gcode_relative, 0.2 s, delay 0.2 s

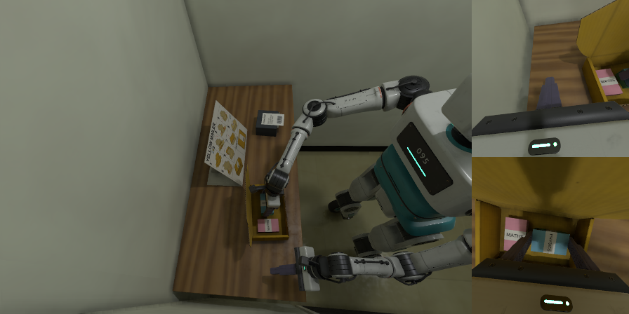R 586 -74 39, 17 -2 -98, -14 -99 0, 89. L 611 203 97, 70 -10 -71, -15 -99 0, 0. Base. Camera 660 260 1061, 2 -51 -86, -98 15 -11

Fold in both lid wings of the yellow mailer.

T1 G91 G1 X0.0 Y0.1 Z11.1 A0.0 B0.0 C0.0 S101.2
